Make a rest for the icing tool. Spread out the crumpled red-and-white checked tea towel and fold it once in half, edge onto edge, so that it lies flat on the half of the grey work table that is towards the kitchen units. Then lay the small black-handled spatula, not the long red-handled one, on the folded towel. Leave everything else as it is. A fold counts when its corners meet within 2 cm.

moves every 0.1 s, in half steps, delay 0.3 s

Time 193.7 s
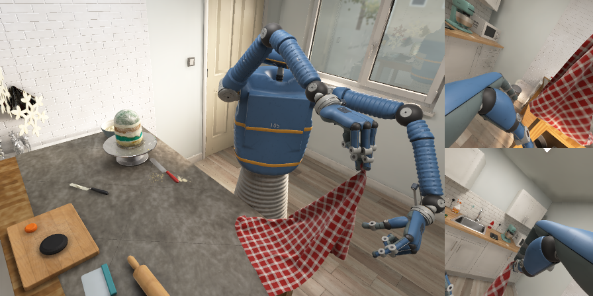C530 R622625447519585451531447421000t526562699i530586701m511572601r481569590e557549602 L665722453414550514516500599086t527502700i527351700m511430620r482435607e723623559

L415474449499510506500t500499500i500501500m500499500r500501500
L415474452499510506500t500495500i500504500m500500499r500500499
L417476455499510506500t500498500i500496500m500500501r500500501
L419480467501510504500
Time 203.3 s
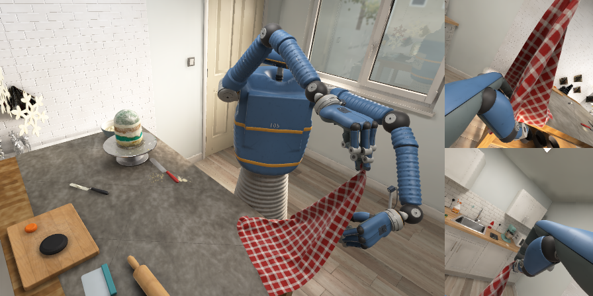C530 R622625447520585451531447421000t526562699i530586701m511572601r481569590e557549602 L627718467423544547552500585035t526466698i527383700m511430620r482435606e703627547

L546496517
L545496519
L542494518499502498500
L532494516499502498500
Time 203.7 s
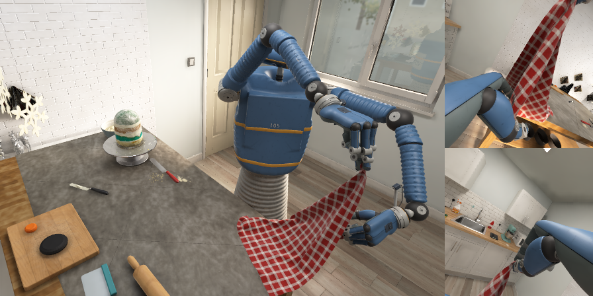C530 R622625447520585451531447421000t526562699i530586701m511572601r481569590e557549602 L634717470424545546552501585035t526466698i527383700m511430620r482435606e708625549

L524494512
hold
hold
hold
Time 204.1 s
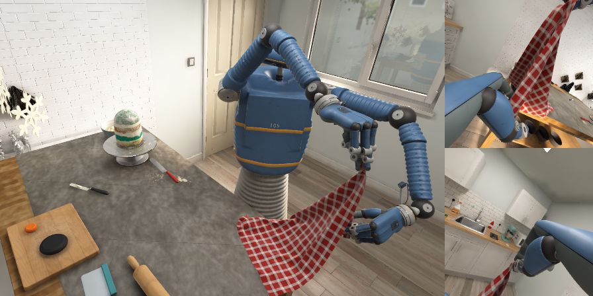C530 R622625447520585451531447421000t526562699i530586701m511572601r481569590e557549602 L642717472424546546552500585035t526466698i527383700m511430620r482435606e712623551

hold
hold
hold
hold
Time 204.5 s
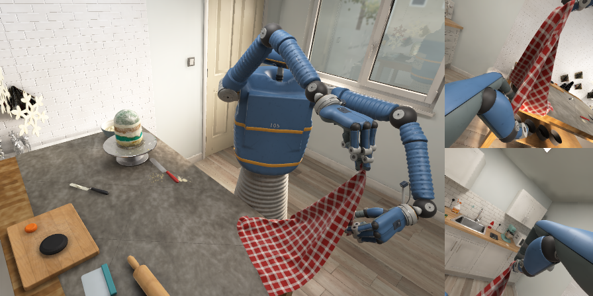C530 R622625447520585451531447421000t526562699i530586701m511572601r481569590e557549602 L643717472425547546552500585035t526466698i527383700m511430620r482435606e713623552

L498496504
hold
hold
hold
